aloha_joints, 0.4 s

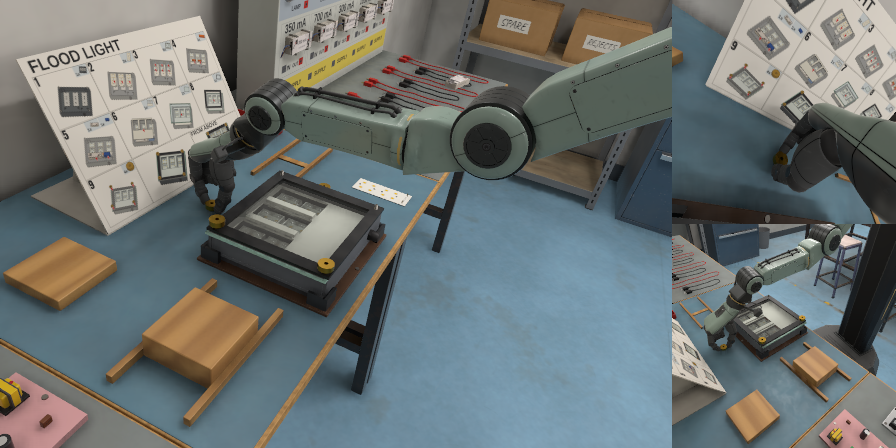R joints -7 43 41 -10 -49 17, 842 92 13, 0 0 -100, 100 -9 0, 8, tips 20 38 148, 21 77 150, 9 53 76, -14 51 68. Torso joints 631. Base. Camera 219 690 576, 42 -71 -57, -81 -58 13
[-0.131, 0.759, 0.723, -0.175, -0.857, 0.291, 0.07, 0.020, 0.038, 0.148, 0.021, 0.077, 0.150, 0.009, 0.053, 0.076, -0.014, 0.051, 0.068, 0.631, 0.000, 0.000, 0.000]

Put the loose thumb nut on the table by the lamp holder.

[-0.131, 0.759, 0.722, -0.176, -0.856, 0.291, 0.09, 0.020, 0.036, 0.148, 0.021, 0.078, 0.149, 0.009, 0.053, 0.076, -0.014, 0.051, 0.068, 0.631, 0.000, 0.000, 0.000]
